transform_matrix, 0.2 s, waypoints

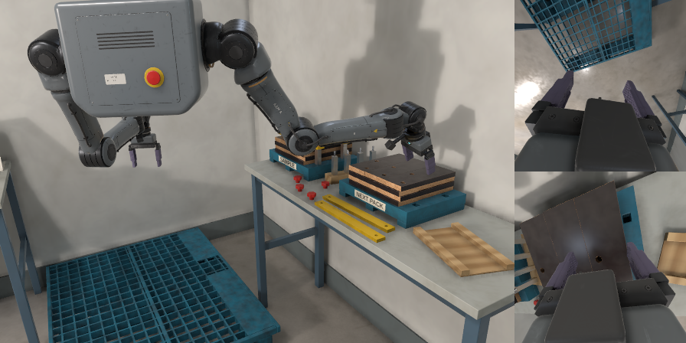R 295 -822 1026, 34 -30 -89, -88 -43 -19, 94. L 525 213 977, 0 0 -100, 0 -100 0, 94. Base. Camera -1071 -361 1501, 94 7 -34, 6 -100 -5
right matrix: 0.327 -0.882 0.340 0.295 -0.850 -0.432 -0.302 -0.822 0.413 -0.190 -0.891 1.026; gripper: 0.094
left matrix: 1.000 0.000 0.000 0.525 0.000 -1.000 0.000 0.213 0.000 0.000 -1.000 0.977; gripper: 0.094
base: 0.000 0.000 0.000

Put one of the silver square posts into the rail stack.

right matrix: 0.248 -0.935 0.253 0.307 -0.865 -0.331 -0.378 -0.796 0.437 -0.125 -0.891 1.031; gripper: 0.054
